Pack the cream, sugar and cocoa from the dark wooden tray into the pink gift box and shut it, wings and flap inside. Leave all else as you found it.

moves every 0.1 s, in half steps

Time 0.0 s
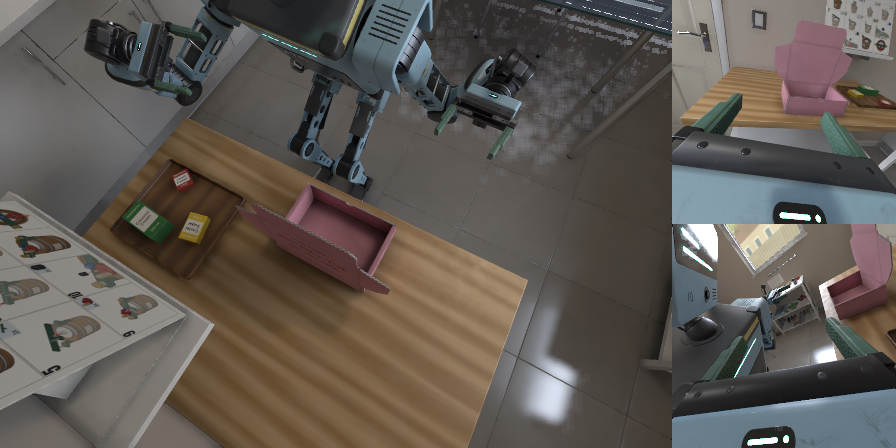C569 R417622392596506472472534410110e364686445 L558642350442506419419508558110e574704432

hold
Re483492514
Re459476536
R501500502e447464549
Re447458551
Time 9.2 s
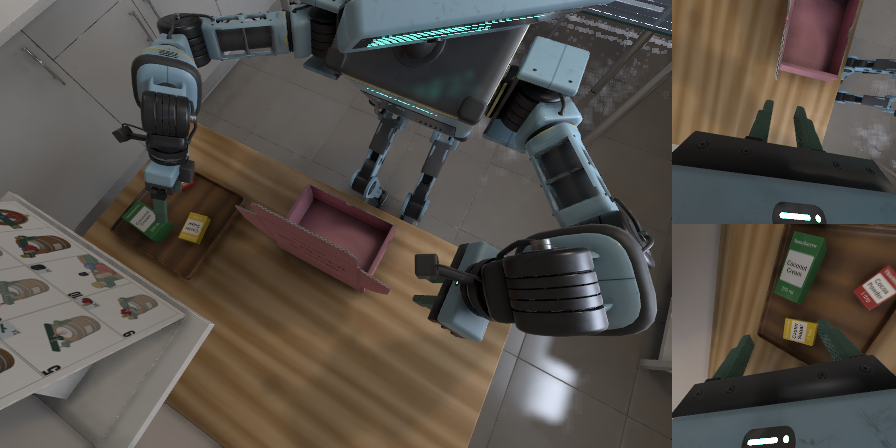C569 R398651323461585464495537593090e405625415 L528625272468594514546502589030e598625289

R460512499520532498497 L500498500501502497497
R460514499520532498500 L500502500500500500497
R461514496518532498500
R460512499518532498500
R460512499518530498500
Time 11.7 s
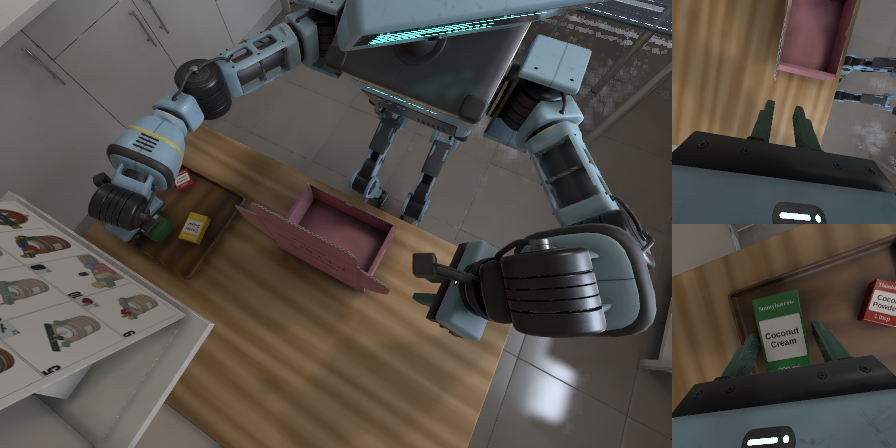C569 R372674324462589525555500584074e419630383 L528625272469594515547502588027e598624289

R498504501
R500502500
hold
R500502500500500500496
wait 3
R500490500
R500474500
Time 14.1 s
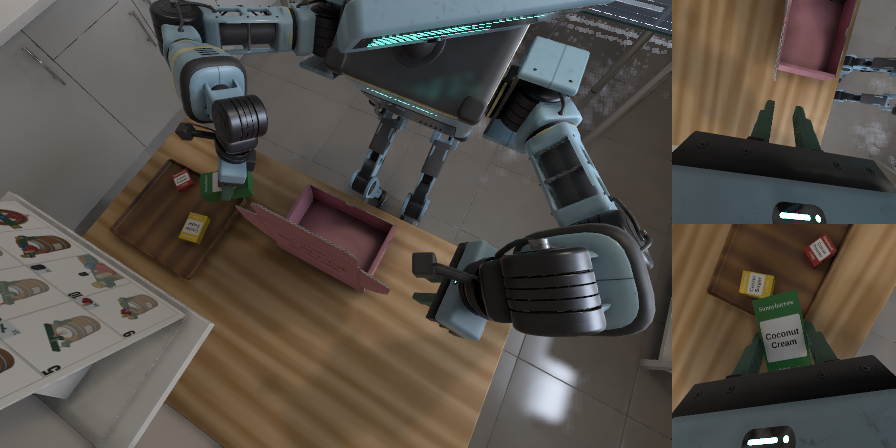C569 R431652335455589492481500598055e413610403 L528625272469594515547502588027e597624289

R601496475499462498500
R599498463500462500500
R596498452500464500500
R594498446500466500500
R593500444500466500500e549490438
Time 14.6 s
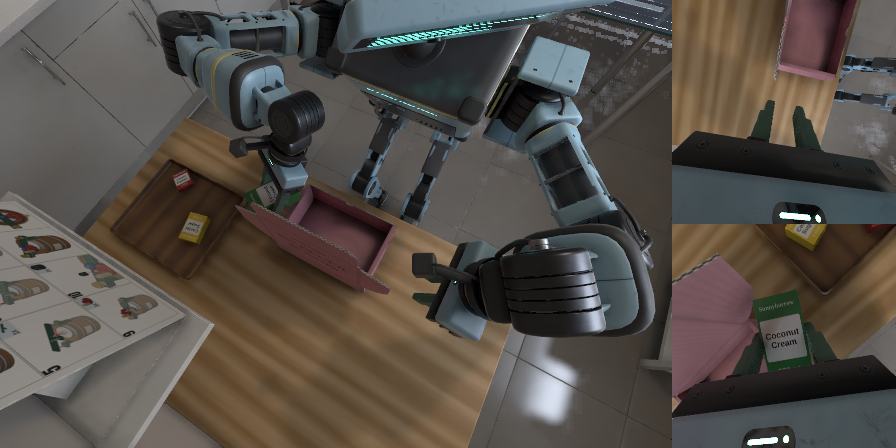C569 R456651326460589478452500588055e422607388 L528625272469594515547501588027e597624289

R593500444500466500500e552490441
R593500442500466500500e553496443
R593502442499466498500e552500447
R593504444499464498500
R587508451498464501500
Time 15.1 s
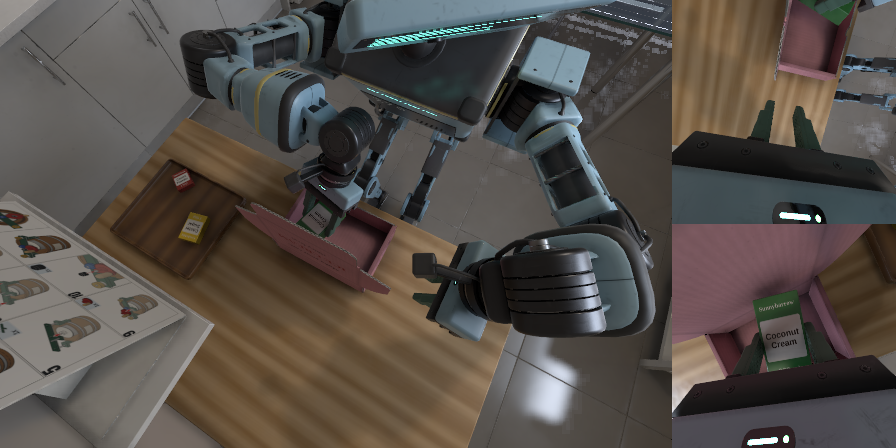C569 R484652309471589466424500565055e437606373 L528625272469594515547501588027e597624289

R578512456498468501500
R558514466500474500500
R537510477500482500500
R520506489
R508500498499498498500
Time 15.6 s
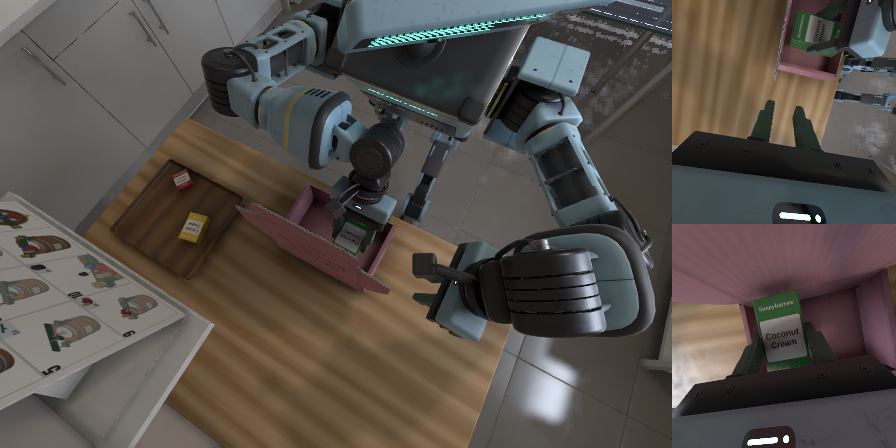C569 R498655301478589461412500548055e446609366 L528625272469594515547502588027e597624289

hold
hold
hold
R499510503500498500500
R497522505
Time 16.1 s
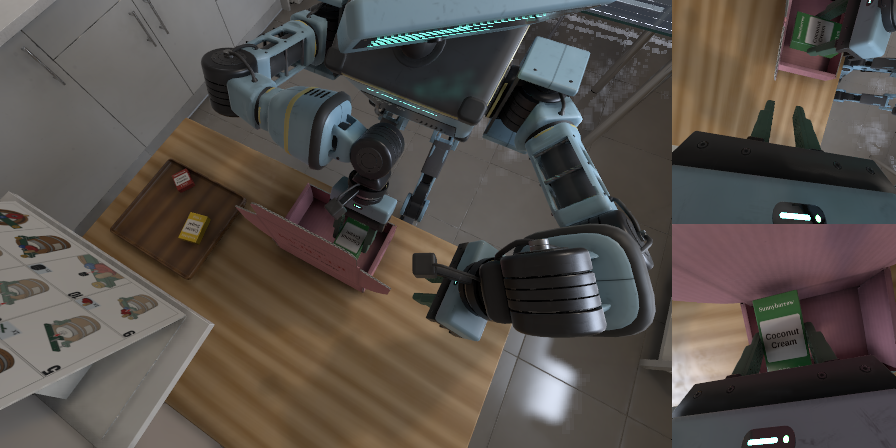C569 R498656301479589460412500548055e445609366 L528625272469594515547502588027e597624289

R497540503
R498552501498498501500
R501560502
R501556502500500500500e496522495
R500544500
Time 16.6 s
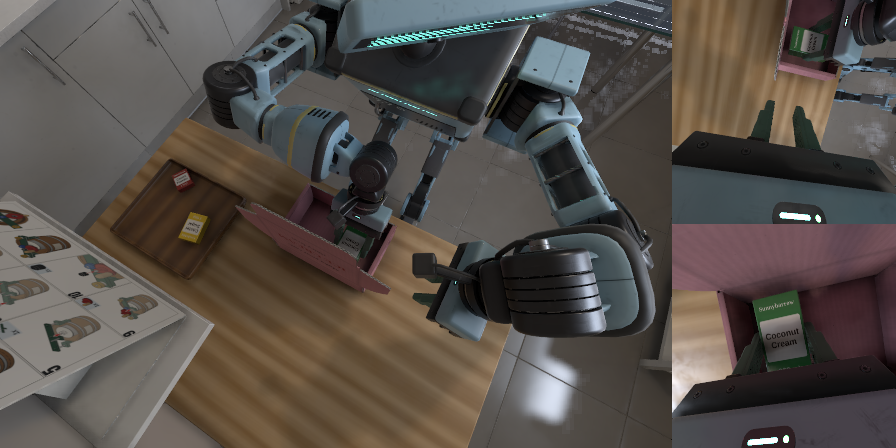C569 R498668302479589459412500547055e443616364 L528625272469594515547502589027e597624289

R502528499
R500520500
R500512500
R500506500
hold
hold
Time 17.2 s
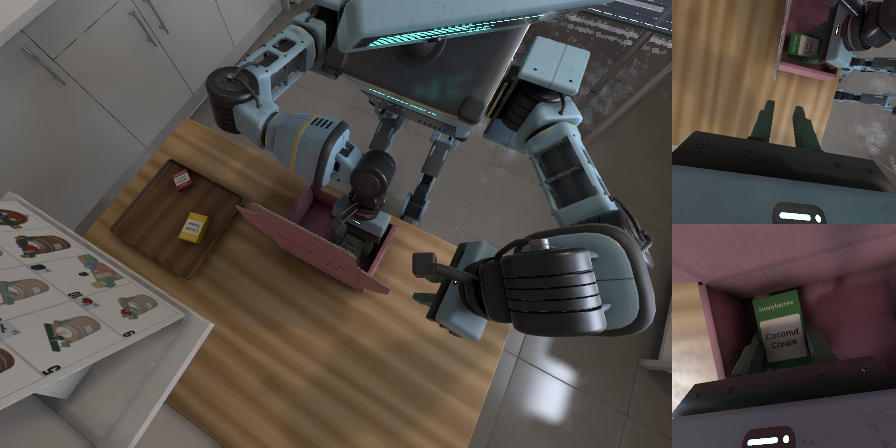C569 R498675302479589460412500547055e443618364 L528625272469594515547502588027e597624289

R500500500
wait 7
R500500500500500500513
hold
hold
hold
R500498500
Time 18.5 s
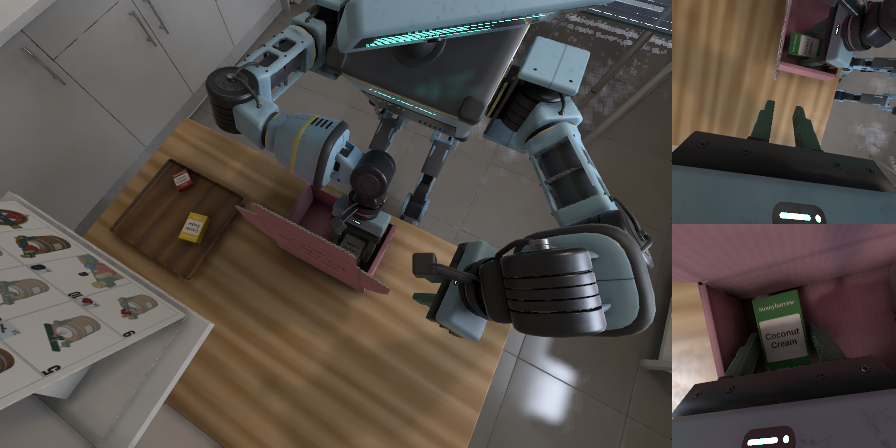C569 R498675302479589460412500547068e443618364 L528625272469594515547502588027e597624289

R500488500
R501470502
R501444502
R495424504500500500503
R478418511500498500500
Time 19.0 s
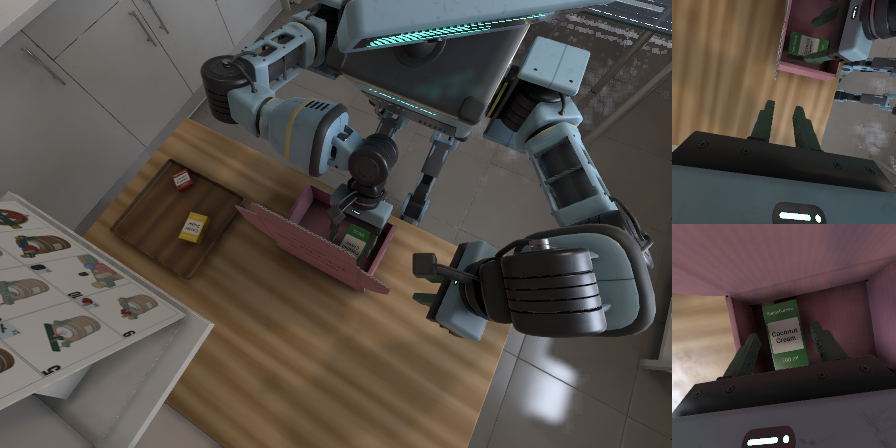C569 R497661302479589459411500547071e443613365 L528625272469594515547502588027e597624289

R457428523500498500503
R430456538500496500500
R412480546500496500500e427494566
R406492548500496500500
R404496546501494502500
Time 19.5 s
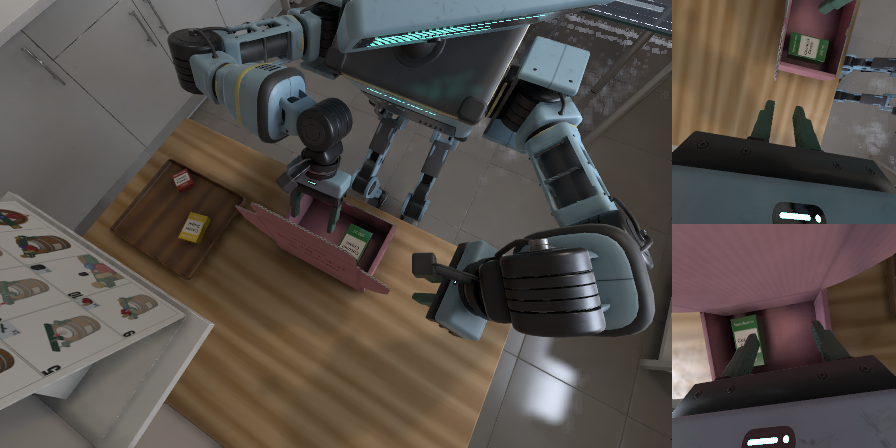C569 R476652313481589458410501543073e427609380 L528625272469594515547502588027e597624289

R401500545
R402500542502496499503
R402500541502496499500e446518587
R401502537500496500500e452518591
R399504531500494500500
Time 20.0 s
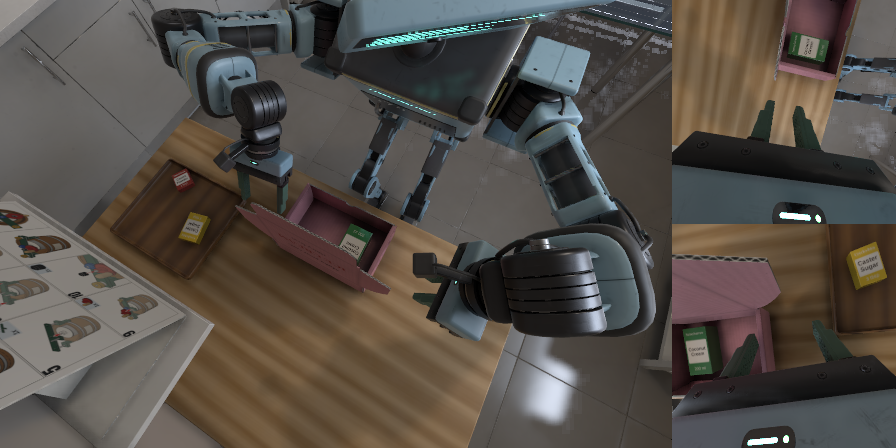C569 R448653324483589458408501539076e411615404 L528625272469594515547502589027e597624289

R398508523500494500500
R396512511501494502500
R396516498501494502500
R396520490500494500500
R400522482500492500500e493518523
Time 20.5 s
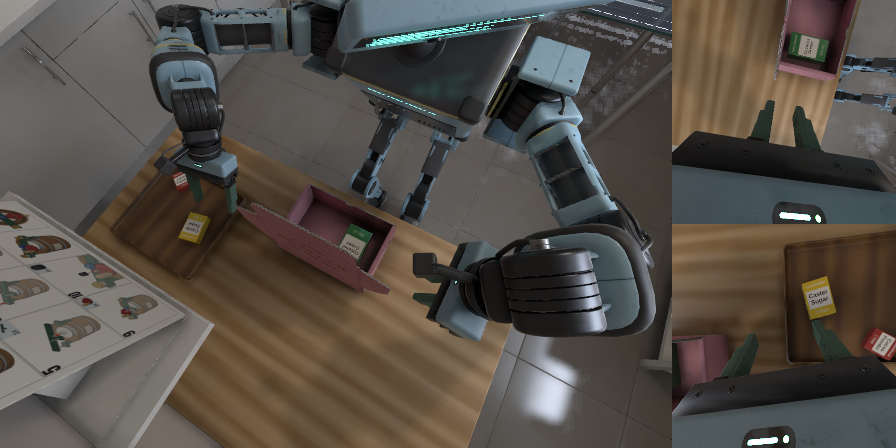C569 R420657324486589457406500533076e404623419 L528625272469594515547502589027e597624289

R406520482500492500500e496512514
R417516483500494500500
R441514488500496500500
R466508492
R484502497
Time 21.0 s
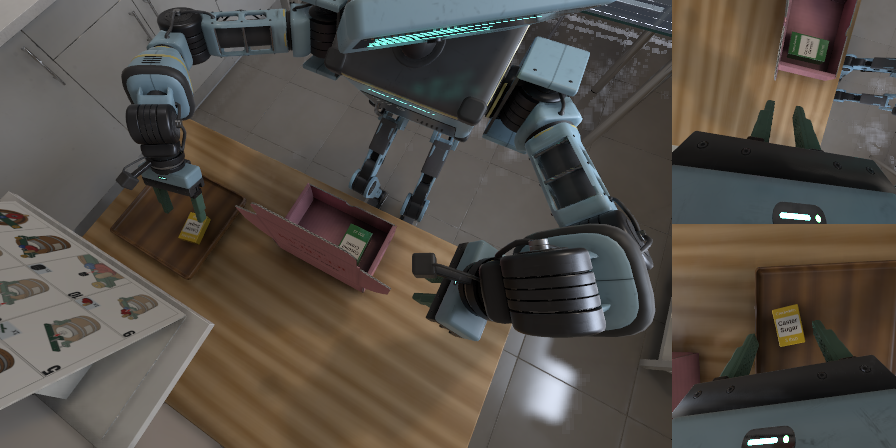C569 R403661321488589457404501529076e404626420 L528625272469594515547502589027e597624289

R496500499499500503500
R502500499
hold
hold
R500500500500500500497
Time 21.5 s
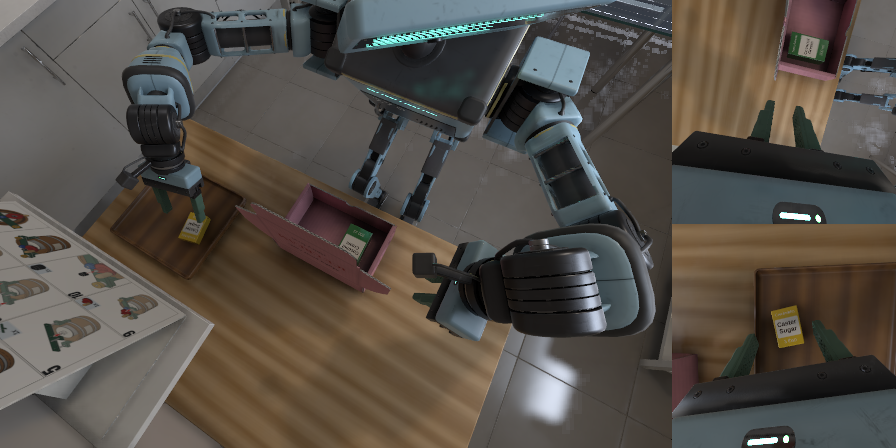C569 R403661321487589456404500529076e404626421 L528625272469594515547502588027e597624289

R500508500
R497522499500500500493
R495540497
R495552497500498500500
R496552495
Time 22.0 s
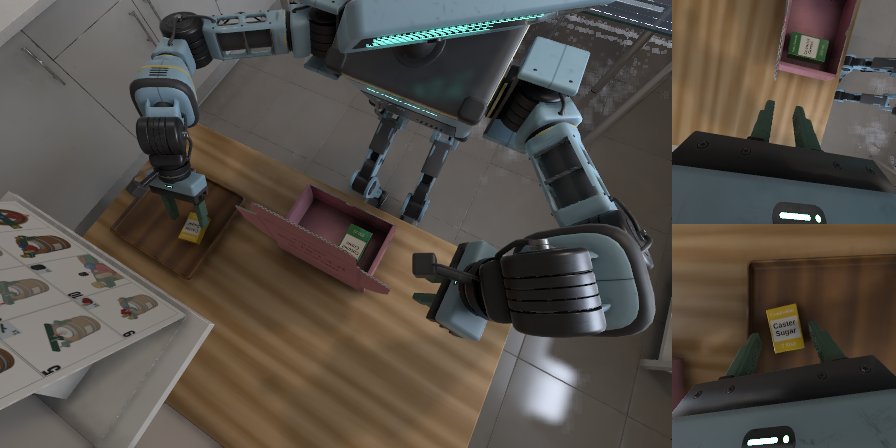C569 R402670320487589456404500528067e403629421 L528625272469594515547502588027e597624289

R496546495
R498534494
R498524494500500500477
R499514496
hold
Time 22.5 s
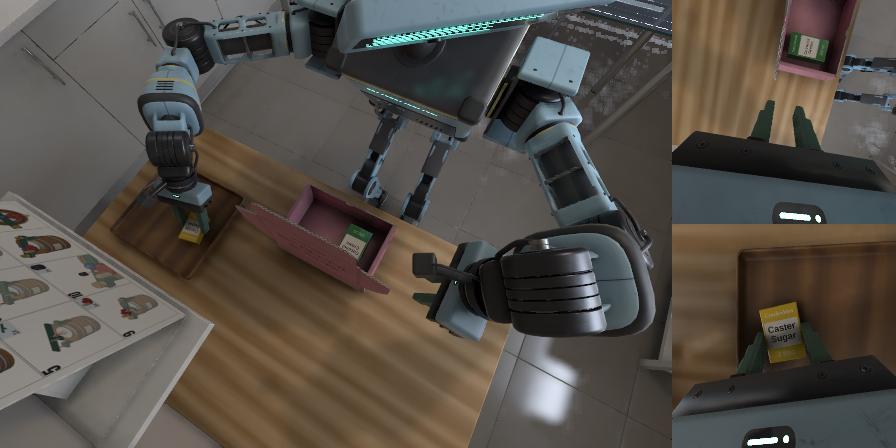C569 R402677319487589456404500528047e403633420 L528625272469594515547502588027e597624289

hold
R500488500
R500472500500500500496e501482497
R504448501
R514432504
